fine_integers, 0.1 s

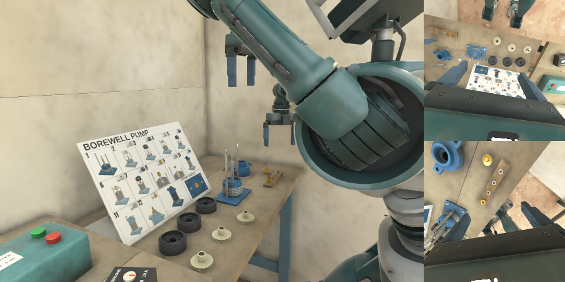R 341 -367 167, -1 7 -100, -68 -73 -5, 110. L 351 -34 410, 0 0 -100, 0 100 0, 110. Base. Camera 37 639 410, 52 -83 -22, -85 -52 -3
34110,-36725,16654,-28674,11247,470,11000,35068,-3383,41029,-7,31412,6,11000,0,0,0

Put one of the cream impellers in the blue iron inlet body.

34836,-35558,15657,-28880,11765,142,11000,35096,-3355,41001,-14,31417,-3,11000,-22,3,2
